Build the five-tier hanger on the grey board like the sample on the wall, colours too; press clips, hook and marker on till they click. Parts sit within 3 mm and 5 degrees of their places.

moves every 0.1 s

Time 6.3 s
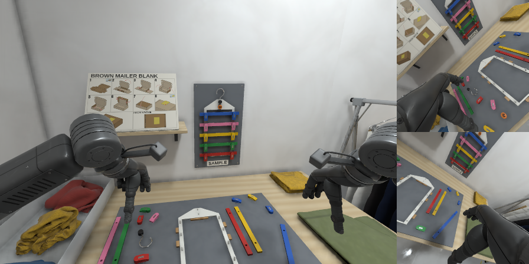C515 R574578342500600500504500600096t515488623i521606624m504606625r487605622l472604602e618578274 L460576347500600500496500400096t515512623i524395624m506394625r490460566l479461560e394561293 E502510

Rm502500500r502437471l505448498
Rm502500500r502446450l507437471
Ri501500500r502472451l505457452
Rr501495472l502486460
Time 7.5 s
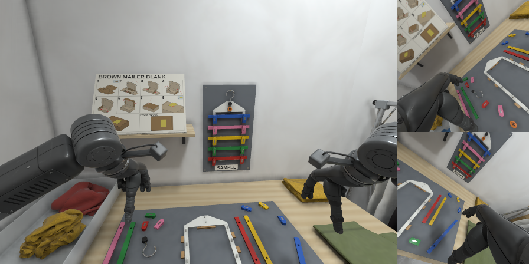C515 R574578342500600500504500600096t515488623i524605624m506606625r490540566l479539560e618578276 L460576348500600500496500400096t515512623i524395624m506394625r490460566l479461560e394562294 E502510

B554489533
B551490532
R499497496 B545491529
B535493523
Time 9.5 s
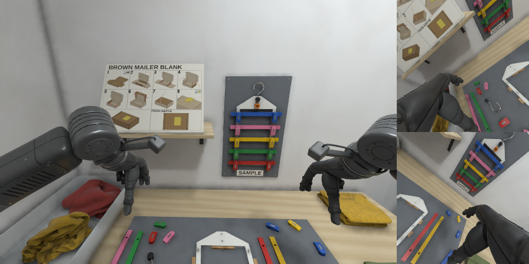C518 R573577342500600500503500600096t515488623i524605624m506606625r490540566l479539560e618577275 L459575346500600500497500400096t515512623i524395624m506394625r490460566l479461560e393560291 E501514

E482607
E479623
E480620
E483600
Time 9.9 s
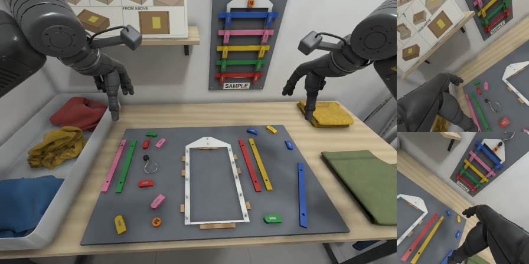C546 R564565349500600500495500600096t515488623i524605624m506606625r490540566l479539560e613565286 L449563344500600500505500400096t515512623i524395624m506394625r490460566l479461560e388549284 E497541

E489566
hold
hold
hold
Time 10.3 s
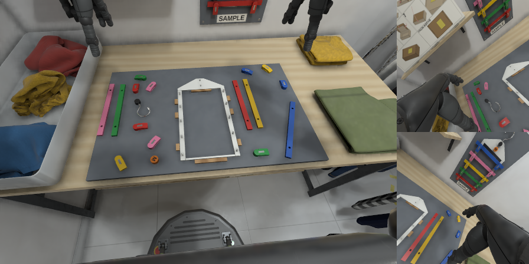C558 R559561353500600500491500600096t515488623i524605624m506606625r490540566l479539560e611560292 L445558344500600500509500400096t515512623i524395624m506394625r490460566l479461560e386544282 E495554

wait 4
R499499499
R497499499500499501500
R494500499500498502500
R491501499500496504500e501500499
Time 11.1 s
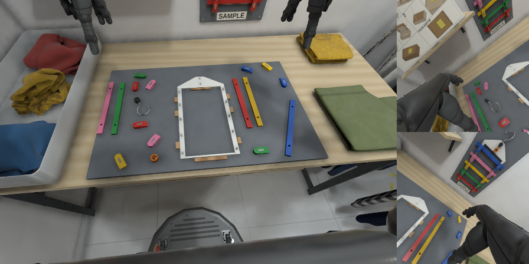C559 R558560354499600500490500599096t515488623i524605624m506606625r490540566l479539560e611561293 L445558344500600500509500400096t515512623i524395624m506394625r490460566l479461560e386544282 E495554

R487502498499494506500e502500498
R484502498499493507500e502500498
R481502497499492509500e502501498
R478503496499492511500e503501497
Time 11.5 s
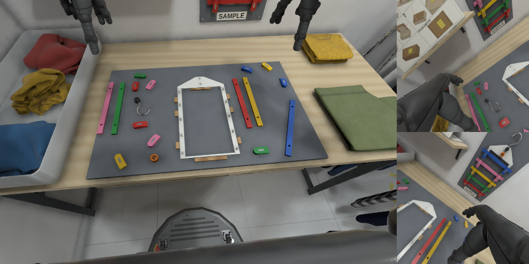C559 R552562353491600498482500598096t515488623i524605624m506606625r490540566l479539560e611561292 L445558344500600500509500400096t515512623i524395624m506394625r490460566l479461560e386544282 E495554

R475502495498491513500e503501497
R472500494498490515500e502501497
R470498493497490517500e503501497
R469495492497491520500e504502496
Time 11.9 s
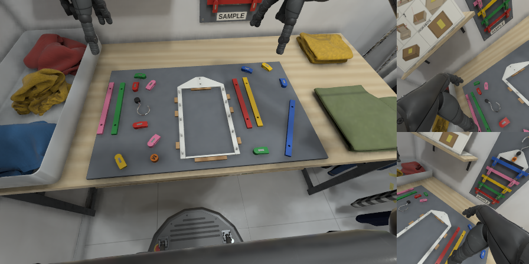C559 R539562351470595492467498595096t515488623i524605624m506606625r490540566l479539560e613561291 L445558344500600500509500400096t515512623i524395624m506394625r490460566l479461560e386544282 E495554

R469492491496492522500e505502495
R469488490495492524500e504502495
R470483490494493527500e504502495
R473479492493495529500e505502494
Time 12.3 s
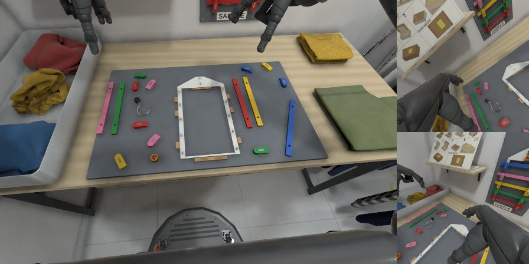C559 R526557347442580481459491591096t515488623i524605624m506606625r490540566l479539560e614562289 L445558344500600500509500400096t515512623i524395624m506394625r490460566l479461560e386543282 E495554

R477474495492498531500e505502494
R482471499491501532500e505502494
R488467505490503534500e505503494
R496466512488507535500e505503493
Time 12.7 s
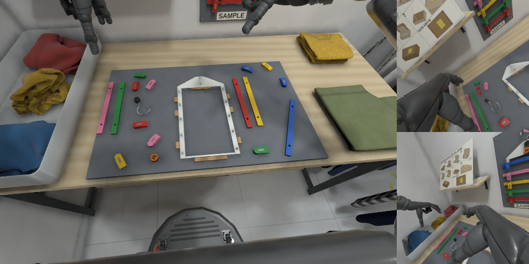C559 R517545347414544474464485592096t515488623i524605624m506606625r490540566l479539560e616562286 L445558344500600500509500400096t515512623i524395624m506394625r490460566l479461560e386543282 E495554

R505465519485510536500e506502492
R513468525482513537500e506502492
R521473532476515539500e505503493
R526479535466515542500e504503494
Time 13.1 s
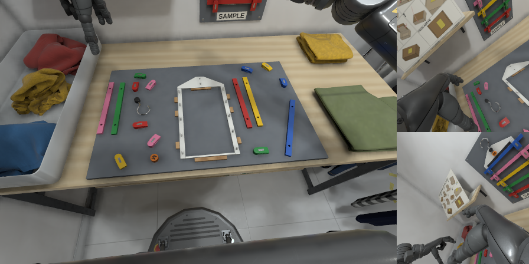C559 R520532356402498483483493598096t515488623i524605624m506606625r490540566l479539560e619563283 L445558344500600500509500400096t515512623i524395624m506394625r490460566l479461560e386544282 E495554

R528488535456512546500e503501496
R523498529451506547500
R516507523451501546500
R510514518453498544500
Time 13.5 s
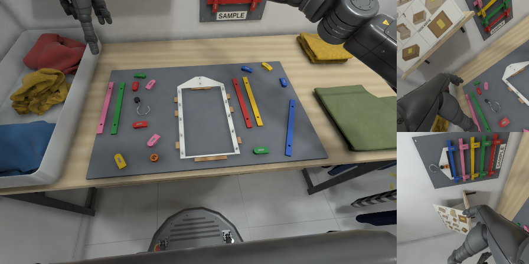C559 R532526372428435522481549585096t515488623i524605624m506606625r490540566l479539560e619564282 L445558344500600500509500400096t515512623i524395624m506394625r490460566l479461560e386543282 E495554

R507521515454497543500e498501502
R506527513454498543500e500497501
R505532510455500542500e499498502
R505541508454501542500e498500502
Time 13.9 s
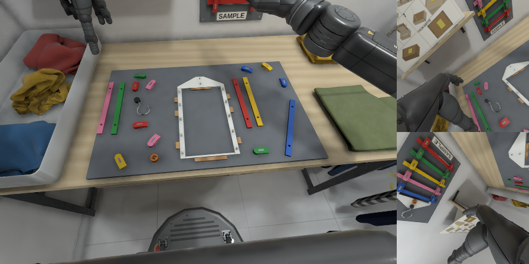C559 R536535379465429561446568549096t515488623i524605624m506606625r490540566l479539560e619564283 L445558344500600500509500400096t515512623i524395624m506394625r490460566l479461560e386544282 E495554

R505549508452505543500e498499503
R508556510451510541500
R510558512453514533500
R512554513459515524500
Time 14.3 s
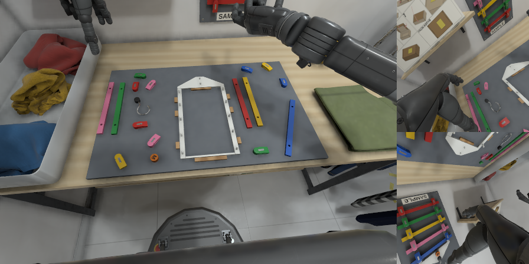C559 R541562385507483598411544514096t515488623i524605624m506606625r490540566l479539560e617564285 L445558344500600500509500400096t515512623i524395624m506394625r490460566l479461560e386544282 E495554

R512548511465514516500e490499512
R511544507467512511500e489500512
R508540501469510509500
R503535496470508508500
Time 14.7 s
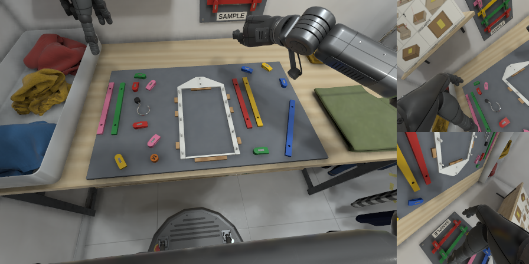C559 R546581389522527594407533513096t515488623i524605624m506606625r490540566l479539560e613564289 L445558344500600500509500400096t515512623i524395624m506394625r490460566l479461560e386544282 E495554

R499533491470506508500
R495527487471504508500
R492523484473503507500
R490518482474502507500
